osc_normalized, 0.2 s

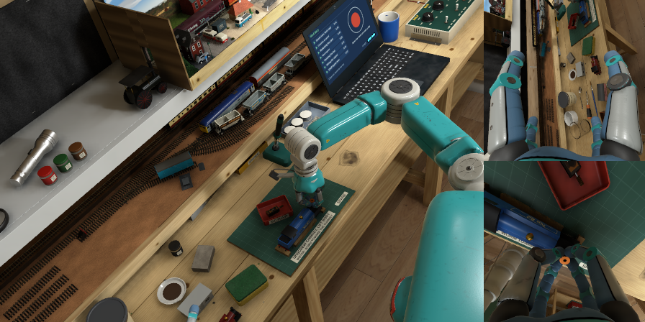R 437 -299 69, 0 0 -100, -52 -85 0, 7, tips 0 -8 123, 9 0 122, 0 12 123, -11 0 122. L 446 269 347, 39 -76 -52, -91 -24 -34, 126, tips 0 73 123, 73 0 123, 0 -73 123, -73 0 123. Base. Camera 84 495 1090, 41 -60 -68, -90 -38 -20

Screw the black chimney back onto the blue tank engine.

[0.000, -0.001, -0.005, 0.002, 0.002, -0.697, 1.00, 0.000, 0.000, 0.000, 0.000, 0.000, 0.000, 0.000, 0.000, 0.000, 0.000, 0.000, 0.000, 0.000, 0.000, 0.000, 0.000, 0.000, 0.000, -1.00, 0.000, 0.000, 0.000, 0.000, 0.000, 0.000, 0.000, 0.000, 0.000, 0.000, 0.000, 0.000, 0.000, 0.000, 0.000]
